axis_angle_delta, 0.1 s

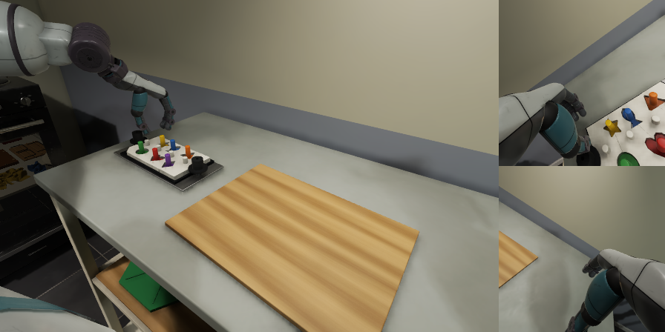R 384 -624 231, 0 0 -100, 94 -34 0, 119, tips 21 -14 152, 30 130 154, 6 130 155. L 795 193 55, 0 0 -100, -94 35 0, 44, tips 21 -30 152, 34 -94 154, 9 -94 154. Camera 175 -281 362, 83 24 -51, 29 -96 3

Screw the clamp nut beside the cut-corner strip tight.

right position: -0.1 0.1 0.1; rotation: -0.18 -0.76 0.63 0.1; thumb: 0.0 0.0 0.0; index: 0.0 0.0 0.0; middle: 0.0 0.0 0.0
left position: -2.0 0.5 -0.2; rotation: -0.34 -0.35 0.87 0.3; gripper: 5.0; thumb: 0.4 0.7 0.1
